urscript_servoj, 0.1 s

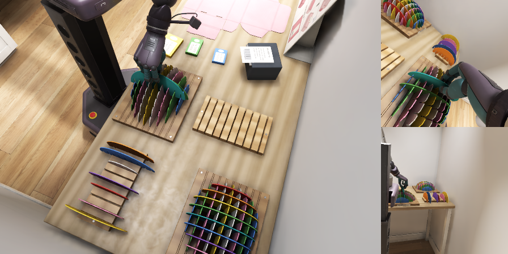R joints -27 37 -31 124 125 -26 -51, 429 -115 130, -1 -5 -100, 24 -97 5, 0, tips 14 39 124, 23 53 125, 5 53 125, -10 43 56, -22 41 51. Torso joints 742. Base. Camera 778 -460 754, -23 38 -90, 82 57 3
servoj([-0.4682, 0.6407, -0.5324, 2.1631, 2.1836, -0.4605, -0.8872])
rq_move(255)
set_thumb([0.014, 0.039, 0.124])
set_index([0.023, 0.053, 0.125])
set_middle([0.005, 0.053, 0.125])
set_ring([-0.010, 0.043, 0.056])
set_little([-0.022, 0.041, 0.051])
set_torso([0.742])
set_base([0.000, 0.000, 0.0000])

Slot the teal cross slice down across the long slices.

servoj([-0.4761, 0.6065, -0.5348, 2.1714, 2.1816, -0.4877, -0.8974])
rq_move(250)
set_thumb([0.014, 0.038, 0.124])
set_index([0.023, 0.056, 0.125])
set_middle([0.005, 0.054, 0.124])
set_ring([-0.011, 0.042, 0.056])
set_little([-0.021, 0.041, 0.051])
